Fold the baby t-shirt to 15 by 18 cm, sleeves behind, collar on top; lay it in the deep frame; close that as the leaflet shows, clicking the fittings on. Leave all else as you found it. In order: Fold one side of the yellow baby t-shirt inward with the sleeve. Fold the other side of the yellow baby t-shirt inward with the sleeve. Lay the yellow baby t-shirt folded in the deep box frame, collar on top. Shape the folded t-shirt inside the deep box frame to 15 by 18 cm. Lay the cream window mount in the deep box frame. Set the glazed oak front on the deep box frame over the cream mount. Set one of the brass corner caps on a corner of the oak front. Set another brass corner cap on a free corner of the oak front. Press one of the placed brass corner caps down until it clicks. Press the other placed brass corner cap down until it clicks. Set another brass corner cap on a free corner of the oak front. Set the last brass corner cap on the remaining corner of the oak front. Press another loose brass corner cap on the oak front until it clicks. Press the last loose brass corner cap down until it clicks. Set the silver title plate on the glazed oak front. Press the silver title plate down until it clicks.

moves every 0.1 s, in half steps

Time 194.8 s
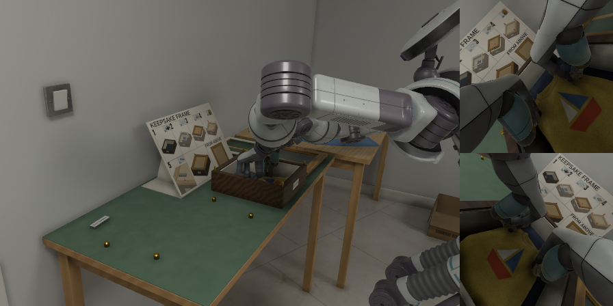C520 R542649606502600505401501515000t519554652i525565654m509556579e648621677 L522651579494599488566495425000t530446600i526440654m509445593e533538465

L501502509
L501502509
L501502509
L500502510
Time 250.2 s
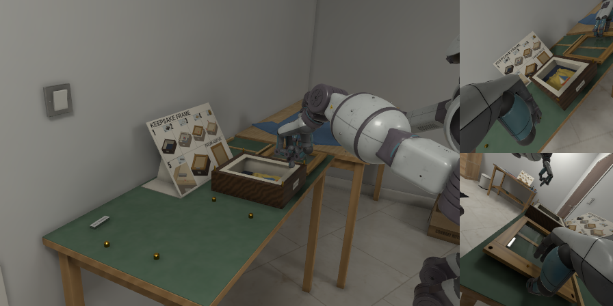C520 R593648691491598485450482415053t521521653i529594655m505594654e712618694 L552607525500600500568500427000t530445600i526441653m509445593e614570402

R497500502
R498500501
hold
hold
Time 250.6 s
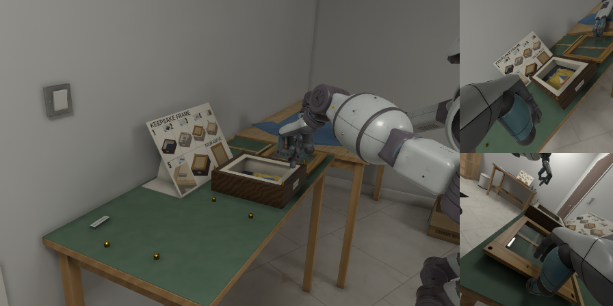C520 R593648691491598485450482415053t521521653i529594655m505594654e712618694 L552607525500600500569500427000t530445600i526441653m509445593e615570401

hold
hold
Lt499499502i500496501m500500501
Lt498502520i498479505m499499514
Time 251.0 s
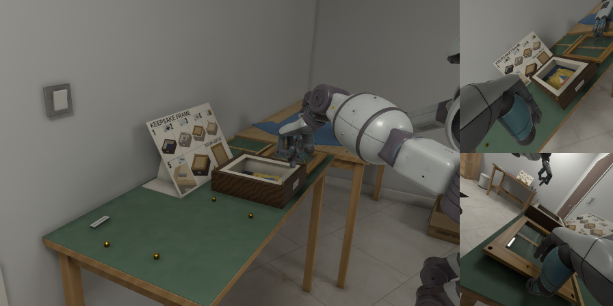C520 R593648691491598485450482415053t521521653i529594655m505594654e712618694 L553607525500600500569500427000t530445600i526441653m509445593e615570402

Lt495522546i498456505m498488538
Lt493557550i502444501m497454556
Lt494562533i504450495m498429546
Lt496548510i506469495m499436524
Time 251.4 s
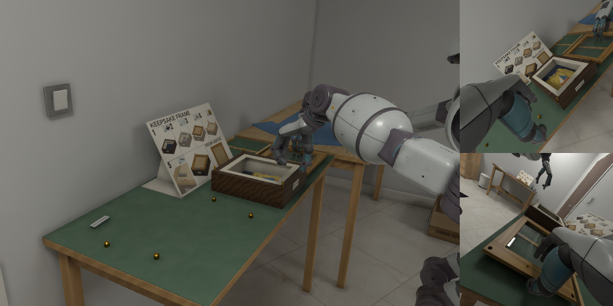C520 R593648691491598485450482415053t521521653i529594655m505594654e712618694 L552607525500600500569500427075t523491654i526385657m506407650e615570402

Lt499523498m500468504
Lm500487500
hold
Lm500496500
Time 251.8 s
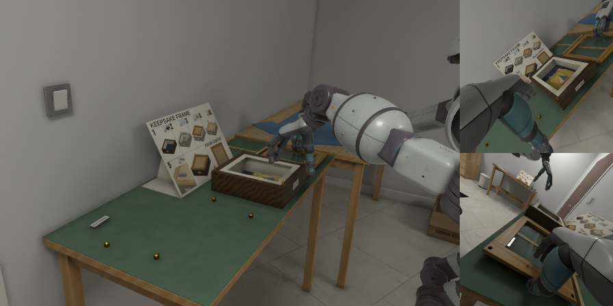C520 R593648691491598485450482415053t521521653i529594655m505594654e712618694 L552607525500600500569500427119t522513652i530370654m505371655e615570402

hold
hold
Le500512503
hold
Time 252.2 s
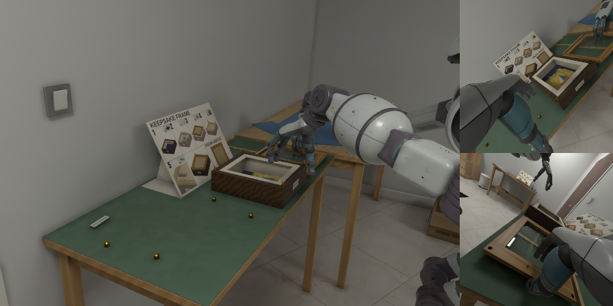C520 R593648691491598485450482415053t521521653i529594655m505594654e712618694 L552607525500600500569500427119t522513652i530371654m505370655e615570402

Le496516505
hold
Le496520505
Le498522504
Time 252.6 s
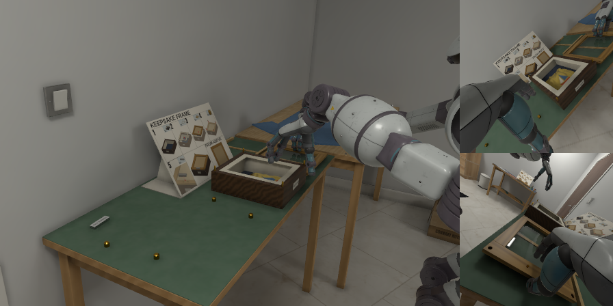C520 R593648691491598485450482415053t521521653i529594655m505594654e712618694 L552607525500600500569500427119t522513652i530371654m505369655e614573402

Le498530504
Le496532508
Le494538509
Le494544512
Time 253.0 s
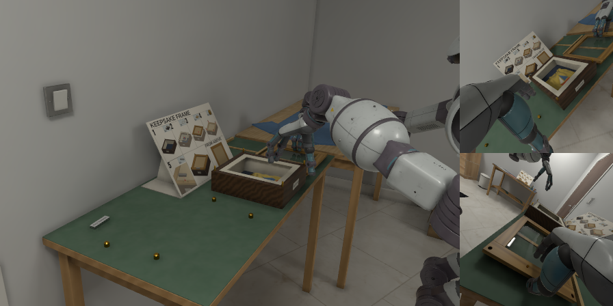C520 R593648691491598485450482415053t521521653i529594655m505594654e712618694 L552607525500600500569500427119t522513652i530371654m505369655e614580404

Le493550515
Le493554517
Le492560520
Le493562522
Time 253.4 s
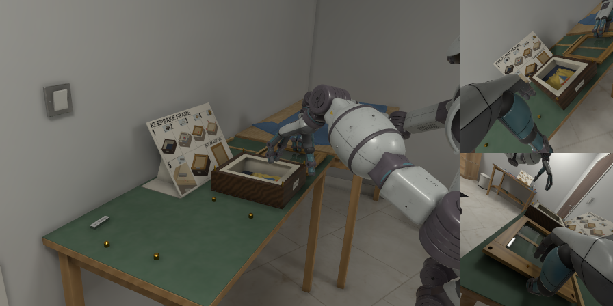C520 R593648691491598485450482415053t521521653i529594655m505594654e712618694 L552607525500600500569500427119t522513652i530371654m505369655e612592407

Le492562527
L501500504t499494501i500504501m500502500e490550527
L499502523500490500500t499490501i500508501m500505500e480498517
L494502541500482500500t499488501i500510501m500509500e467476519
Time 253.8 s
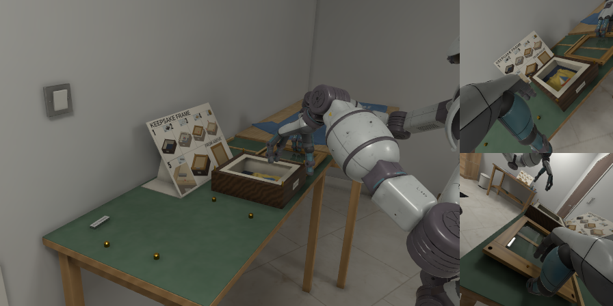C520 R593648691491598485450482415053t521521653i529594655m505594654e712618694 L552607528500600500572500430111t521506653i530377655m505373655e610600412

L494500553500476500500t500489500i500510500m500511500e451514552
L494502565500472500500t500489500i500510500m500511500e439562587
L495504572500470500500t500489500i500511500m500511500e434556598
L494502575500468500500t500489500i500511500m500511500e435534595
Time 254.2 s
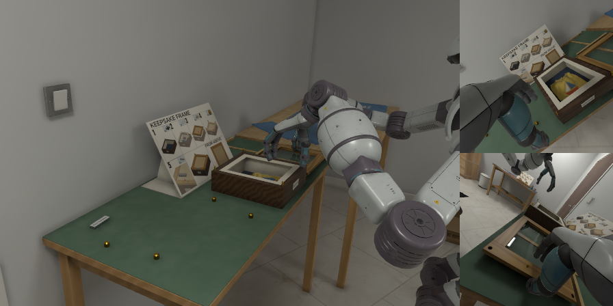C520 R593648691491598485450482415053t521521653i529594655m505594654e712618694 L551608541501600500584499446084t521493653i530390655m506386654e598606426

L496502574500468500500t500488500i500511500m500511500e440530599
L499502574500468500500t500488500i500511500m500511500e443530604
L499504574500468500500t500490500i500511500m500511500e448510596
L499504574500466503500t500493500i500505500m500511500e447484581
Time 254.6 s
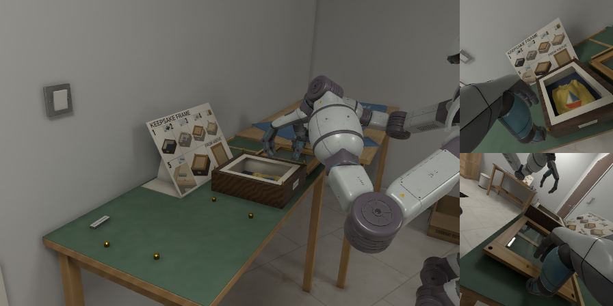C520 R593648691491598485450482415053t521521653i529594655m505594654e712618694 L550608556501600500594499467057t521480653i530404655m506400655e587611446

L499502572500466503500t500499500i500505500m500505500e449466573
L504504571500468500500t500499500m500505500e451462573
L504504571500468500500t500497499i500505499m500502499e455462576
L502506569500468500500t500501500i500501500m500501500e458460576
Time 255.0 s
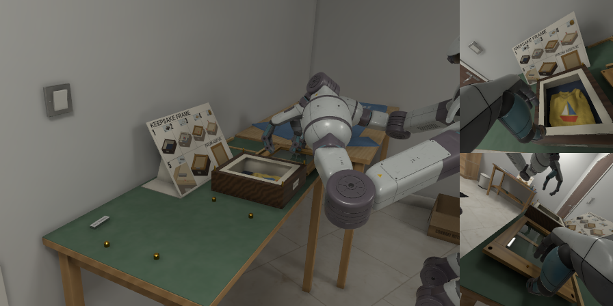C520 R593648691491598485450482415053t521521653i529594655m505594654e712618694 L550609570500600500599500490049t521477653i530408654m506406654e577604461

L504506568502468499500t500499500m500501500e461454576
L504506568502468496500t501488499i500508499m500504500e462434571
L505504570502468496500t500501500i500500499m501500500e463412565
L506504567500468497500t500501500i500499500m500501500e466398566
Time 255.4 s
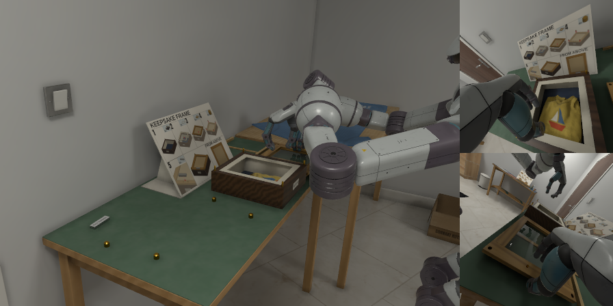C520 R593648691491598485450482415053t521521653i529594655m505594654e712618694 L551610584502600501599498513043t522473653i530411654m506408654e569591476

L507506566500468497500m500499500e472406571
L506506564502468496500e479416571
L504506565502468496500e485426576
L506508564502468496500e490436580
